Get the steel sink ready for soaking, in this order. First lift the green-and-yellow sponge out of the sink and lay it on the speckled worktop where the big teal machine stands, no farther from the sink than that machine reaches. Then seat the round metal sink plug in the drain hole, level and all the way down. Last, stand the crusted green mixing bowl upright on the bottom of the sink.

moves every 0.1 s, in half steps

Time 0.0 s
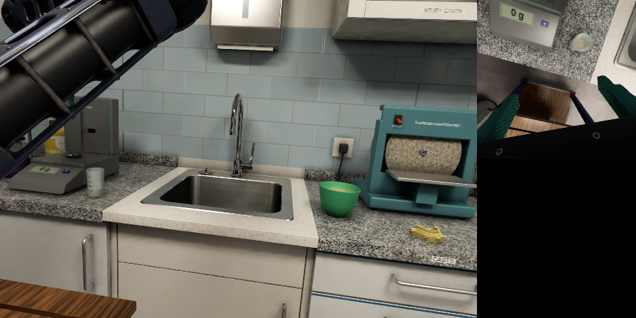C511 R371513461505598520593488534110e470457376

hold
R515508505506504500500
R536524513511510501500
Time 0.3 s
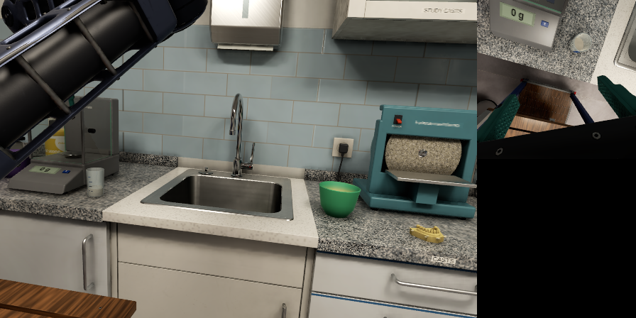C511 R371514461505598521593488534110e470457376

R568544522521518503500
R595562531530526503500e560504444
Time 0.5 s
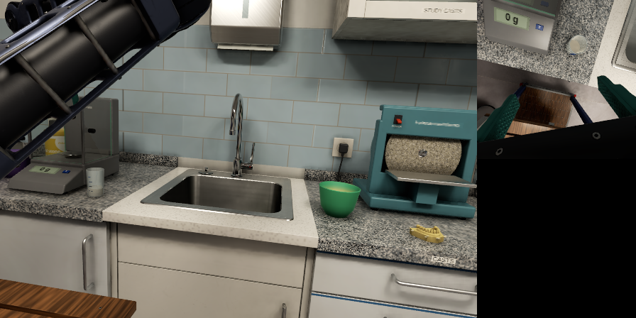C511 R375516463506597524594487530110e473457374

R614572538537530505500e568506435
R625578541539534505500e568506432
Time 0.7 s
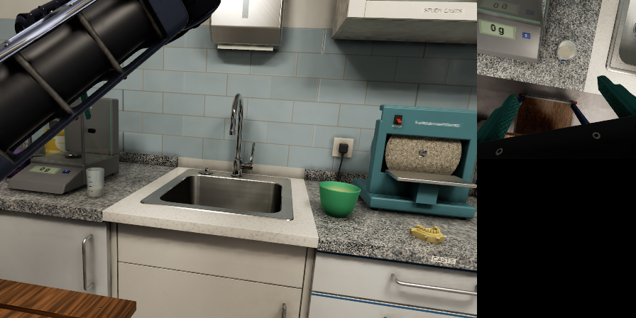C511 R383521465507594532597485521110e477458369

R629580543539534505500e562506434
R632580543539532505500e556508440
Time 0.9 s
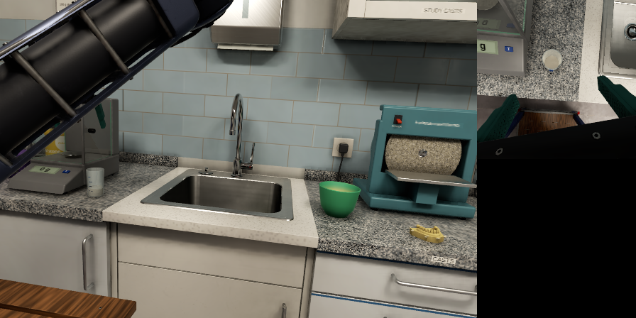C511 R393527469509591541598485511110e482458364

R632578543537530505500e551514449
R633578545534530505500e549520459
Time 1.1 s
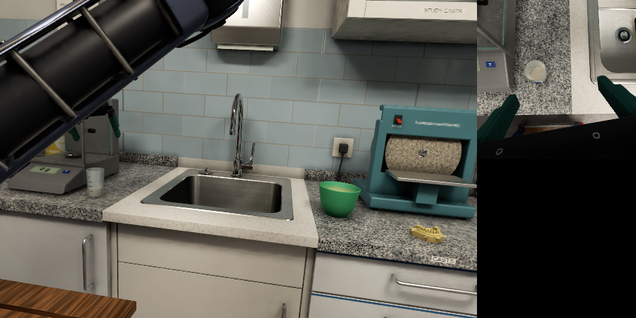C511 R403534472512586549599486501110e487459360

R633576547530528503500e548528470
R633574550527526503500e548536479
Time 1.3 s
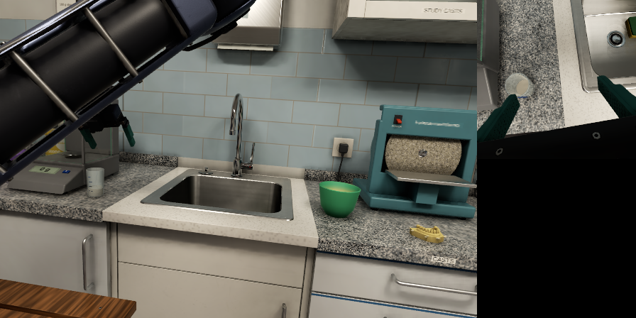C511 R413539476515582555599487492110e490461357

R633572550524522503500e549544486
R633572553521520503496e550552490
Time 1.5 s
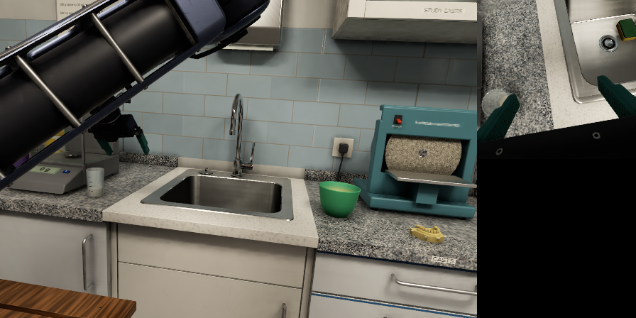C511 R423545480518579559598489485110e494464356

R634570555518518502500e550556496
R634568557515518502495e550562499
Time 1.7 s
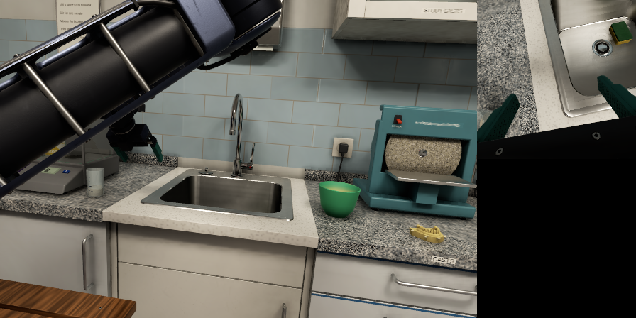C511 R433550484520576562598491480106e498468356

R633566559511516501500e548564503
R634566560507514502500e545568505
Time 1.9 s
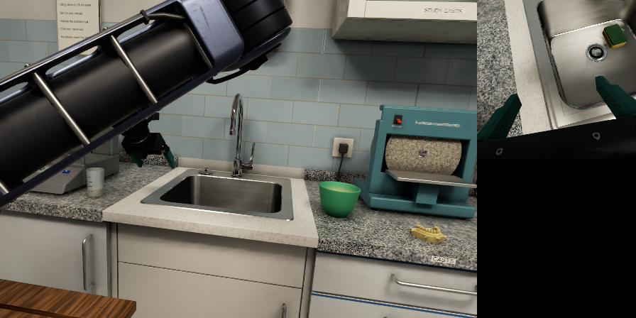C511 R440554487522574563597492476105e501473356

R632564562504510502500e542566508
R634564563501508501496e538566509
